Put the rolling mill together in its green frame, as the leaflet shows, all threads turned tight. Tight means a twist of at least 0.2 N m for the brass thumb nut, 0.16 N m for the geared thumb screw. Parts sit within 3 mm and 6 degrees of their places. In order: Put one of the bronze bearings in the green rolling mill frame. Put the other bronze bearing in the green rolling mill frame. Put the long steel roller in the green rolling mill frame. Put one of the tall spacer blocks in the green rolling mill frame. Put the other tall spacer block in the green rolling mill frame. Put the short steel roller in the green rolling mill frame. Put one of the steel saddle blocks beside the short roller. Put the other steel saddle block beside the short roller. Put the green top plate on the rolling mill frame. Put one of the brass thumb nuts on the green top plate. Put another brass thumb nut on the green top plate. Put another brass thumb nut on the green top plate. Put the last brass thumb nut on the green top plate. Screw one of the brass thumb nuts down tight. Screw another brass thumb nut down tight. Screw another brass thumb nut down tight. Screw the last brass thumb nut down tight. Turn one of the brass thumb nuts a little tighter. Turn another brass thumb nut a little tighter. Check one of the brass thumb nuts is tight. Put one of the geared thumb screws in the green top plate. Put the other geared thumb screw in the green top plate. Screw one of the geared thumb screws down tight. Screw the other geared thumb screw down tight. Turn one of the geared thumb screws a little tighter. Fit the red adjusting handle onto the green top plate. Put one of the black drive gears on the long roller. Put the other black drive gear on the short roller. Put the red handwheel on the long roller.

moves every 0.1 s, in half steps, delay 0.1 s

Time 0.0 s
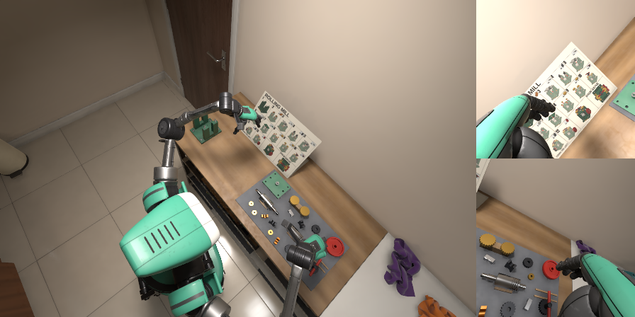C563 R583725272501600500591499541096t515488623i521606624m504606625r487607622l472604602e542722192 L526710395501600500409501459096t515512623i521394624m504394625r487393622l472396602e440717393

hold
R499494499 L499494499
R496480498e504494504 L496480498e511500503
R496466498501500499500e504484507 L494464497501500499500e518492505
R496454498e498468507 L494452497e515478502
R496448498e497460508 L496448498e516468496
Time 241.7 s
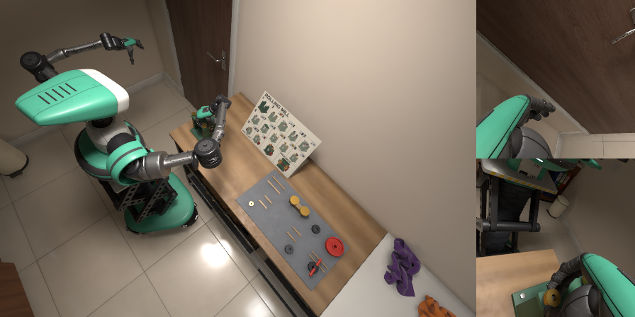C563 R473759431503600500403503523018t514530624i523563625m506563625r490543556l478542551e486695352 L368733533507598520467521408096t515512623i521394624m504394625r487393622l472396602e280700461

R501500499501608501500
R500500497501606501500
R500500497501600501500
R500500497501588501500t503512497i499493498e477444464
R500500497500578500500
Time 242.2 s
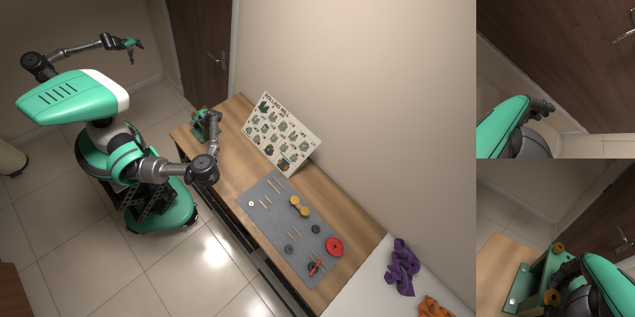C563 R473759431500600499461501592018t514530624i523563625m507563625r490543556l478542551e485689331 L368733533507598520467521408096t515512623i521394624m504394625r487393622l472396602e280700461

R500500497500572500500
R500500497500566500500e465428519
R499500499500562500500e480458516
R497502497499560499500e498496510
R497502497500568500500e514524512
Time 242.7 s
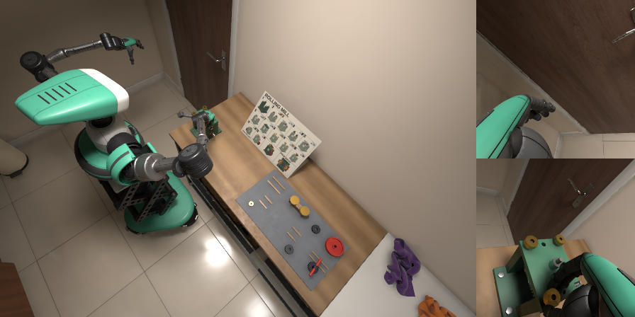C563 R473759431499600499521501598018t514530624i523563625m507563625r490543556l478542551e478673332 L368733533507598520467521408096t515512623i521394624m504394625r487393622l472396602e280700461

R499502499500586500500t504512497m499493498e527546524
R499500499500600500500e525542550
R499500499500606500500
R499502501499606499500
R499502501499606499500e482486607
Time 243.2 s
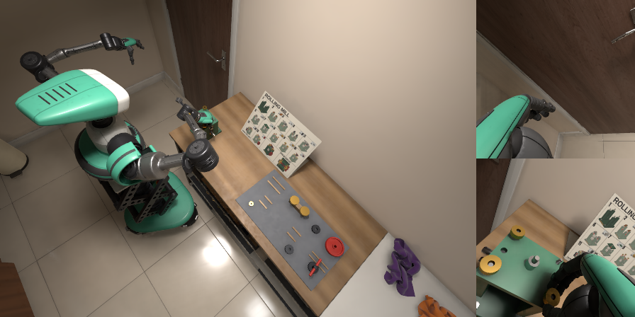C563 R473759431498600501587501550018t516530624i523564625m506563625r490543556l478542551e482680341 L368733533507598520467521408096t515512623i521394624m504394625r487393622l472396602e280700461

R499500501499590499500
R497500500499552499500
hold
hold
hold
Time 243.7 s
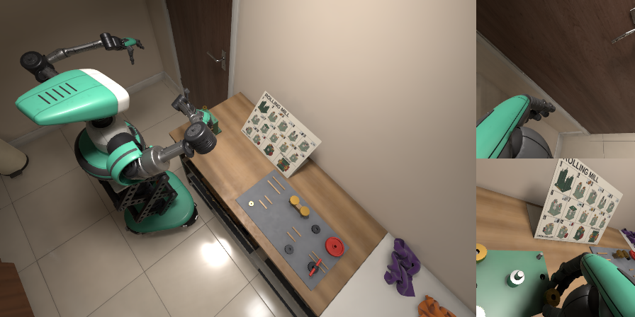C563 R473759431500600502600500500018t516530624i523563625m506563625r490543556l478542551e479678358 L368733533507598520467521408096t515512623i521394624m504394625r487393622l472396602e280700461

Rt501508498i499495499m500496499
Rt500501500i500499500m500499500
Rt500499500i500501500m500501500
Rt500498500i500501500m500501500
Rt500498500i500502500m500502500
Rt500497500i500502500m500502500
Rt500494500i500507500m500508500r500498502l500499502
Ri500507500m500509499r500499504
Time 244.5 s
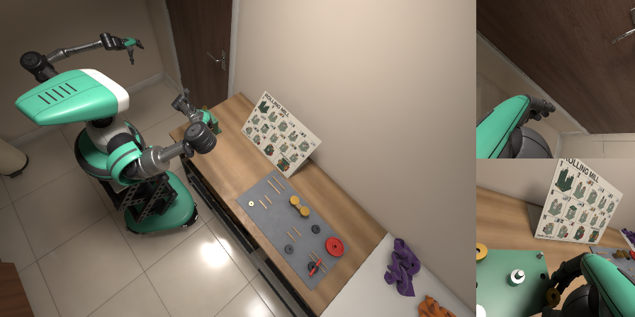C563 R472759431499600501600501501024t515527625i524566625m506566626r490543556l478542551e479678359 L368733533507598520467521408096t515512623i521394624m504394625r487393622l472396602e280700461

Ri500504500m500505499r500497505l501498505
Rr500499506l500499503
R501490499m500499500
R503466497r500500504l501498503
R512450483
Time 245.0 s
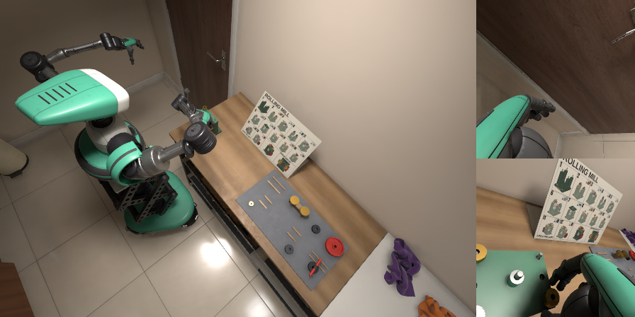C563 R472757431499600501600501500036t515522624i524572625m506572625r490540563l478540556e479678358 L368733533507598520467521408096t515512623i521394624m504394625r487393622l472396602e280700461

R533454450499498501500r500500502l501499503e506486427
R554462420499496501500e510496390
R564468405500494500500e508512367
R567472399e501528363
R567476399500496500500e497556361
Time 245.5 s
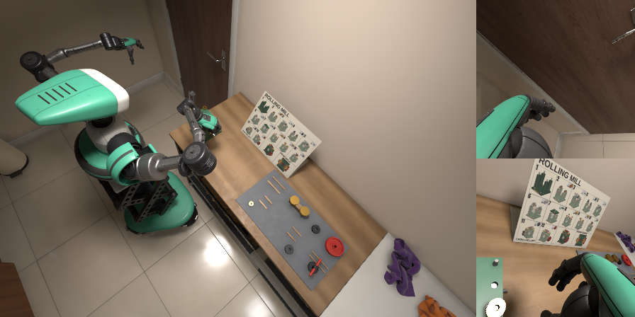C563 R484746414499600502600501504035t515522624i524572625m506572625r490540566l479538559e480677336 L368733533507598520467521408096t515512623i521394624m504394625r487393622l472396602e280700461

R570480399499494499500e488578367
R570488396499494499500e475592376
R570494396499496499500e463596387
R570496396499496499500
R570500396499496499500
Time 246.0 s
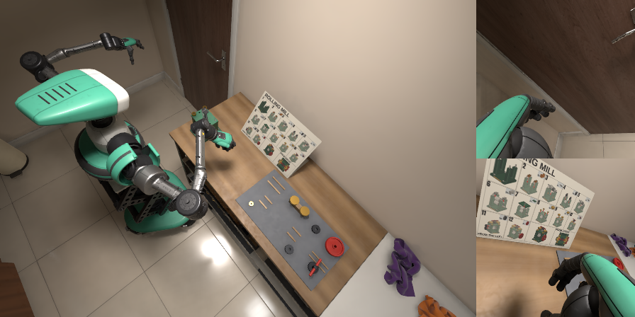C563 R503743387499600502600500508035t515522624i524572625m506572625r490540566l479539559e475697301 L368733533507598520467521408096t515512623i521394624m504394625r487393622l472396602e280700461

R570502396499494499500
R570512399499494499500
R566530403499496499500
R563550409499496499500e445560467
R557568417499496499500e449552474
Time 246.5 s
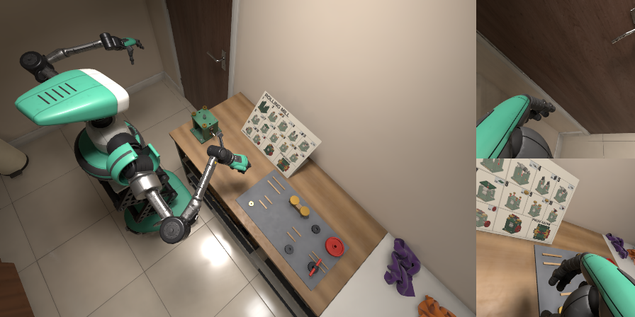C563 R521747360500600501599500513035t515522624i524572625m506572625r490540566l479539559e460719283 L368733533507598520467521408096t515512623i521394624m504394625r487393622l472396602e280700461

R552582424499496499500e455540481
R551588428e462528486
R549588430499498499500e468524489
R545582434499496499500e476516492
R539574442
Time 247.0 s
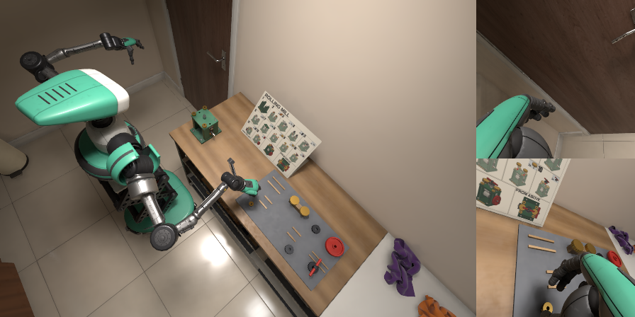C563 R535769340500600500599500516035t515522624i524572625m506572625r490540566l479539559e449729278 L368733533507598520467522408096t515512623i521394624m504394625r487393622l472396602e280700461

R531558454500498497500e496490496
R522538471e497484494
R510516488
hold
R500500500500500500500
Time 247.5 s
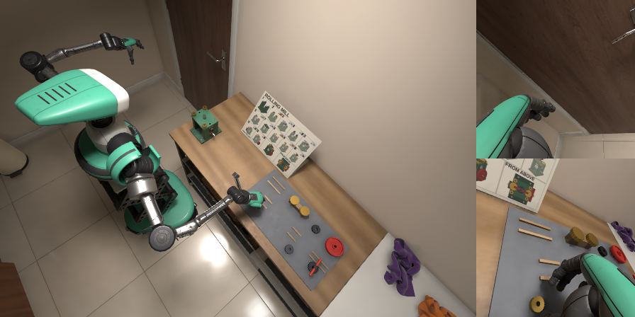C563 R541780331501600500598499518035t515522624i524572625m506572625r490540566l479539559e447728277 L368733533507598520467522408096t515512623i521394624m504394625r487393622l472396602e280699461

hold
hold
R500518503e504488499
R500536503e506480497
R500544500501500501500e511478500
R500542500e511476500
